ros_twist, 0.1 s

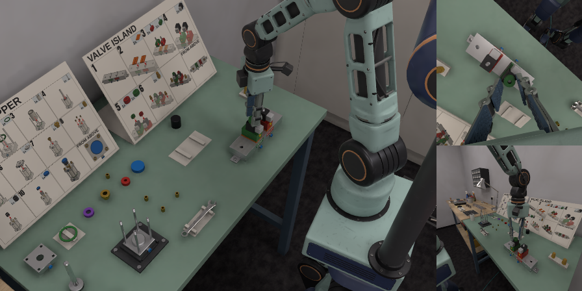R 380 -166 120, 0 0 -100, -71 70 0, 32. Base. Camera 8 765 1115, 31 -59 -75, -89 -46 0

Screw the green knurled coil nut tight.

twist: {linear: {x: 0.002, y: 0.001, z: 0.006}, angular: {x: -0.01, y: 0.00, z: 2.16}}
gripper: {position: 0.032}
cmd_vel: {linear: {x: 0.000, y: 0.000}, angular: {z: 0.00}}
